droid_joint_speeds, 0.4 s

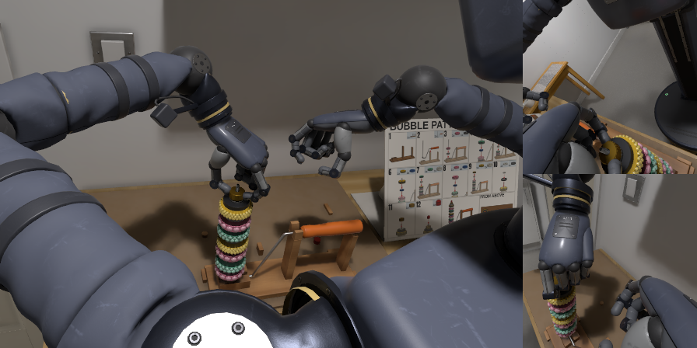R joints 79 49 -68 124 82 -62 54, 442 -40 286, -22 39 -89, 87 50 0, 18, tips 17 23 107, 17 70 108, 6 43 74, -10 41 65, -21 39 60. L joints 99 37 -97 96 133 -78 -76, 443 88 247, 0 0 -100, 64 77 0, 11, tips 21 -29 107, 18 -64 108, 7 -45 63, -10 -43 56, -22 -42 51. Torso joints 705. Base. Camera -45 266 670, 74 -33 -58, -33 -94 11

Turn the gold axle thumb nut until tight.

[0.00, 0.00, 0.00, 0.00, 0.00, 0.00, 0.00, 0.81, 0.000, 0.000, 0.000, 0.000, 0.000, 0.000, 0.000, 0.000, 0.000, 0.000, 0.000, 0.000, 0.000, 0.000, 0.000, -0.01, 0.00, 0.01, 0.00, 0.00, -0.02, -0.03, 1.00, -0.003, 0.003, -0.001, 0.000, 0.000, 0.000, 0.000, 0.000, 0.000, 0.000, 0.000, 0.000, 0.000, 0.000, 0.000, 0.000, 0.000, 0.000, 0.000]
